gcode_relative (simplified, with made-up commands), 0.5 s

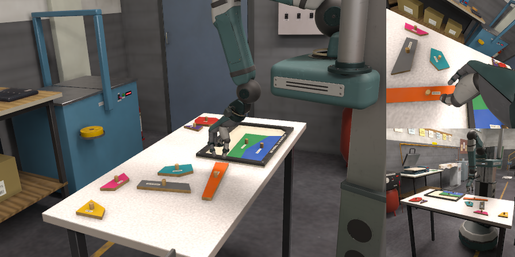R 384 121 877, -14 20 -97, 99 -3 -14, 18, tips 16 24 124, 15 70 125, 6 43 74. Base. Camera -429 985 1369, 70 -64 -32, -69 -72 -5

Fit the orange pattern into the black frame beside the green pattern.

G91 G1 X-14.2 Y29.8 Z-9.1 A-4.4 B-7.1 C15.5 S17.7
